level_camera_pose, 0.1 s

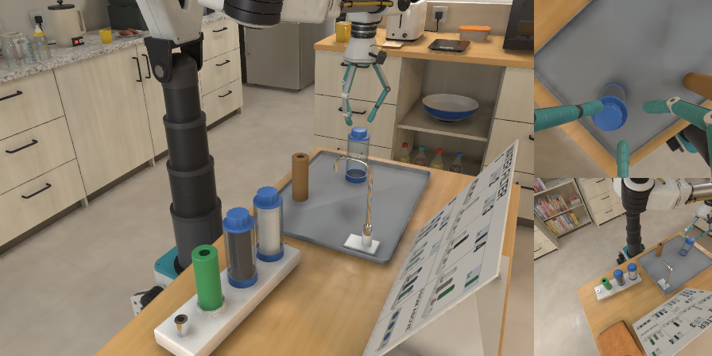R 217 415 1067, -1 100 0, -99 -1 15, 53, tips 0 -33 199, 28 17 199, -29 16 200. Base. Camera 609, -2 48 88, 100 3 0
R554604517499600500401499515053t500500500i500500500m500500500 B500500500

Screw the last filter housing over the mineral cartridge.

R558607522500600500400500500053i500500501
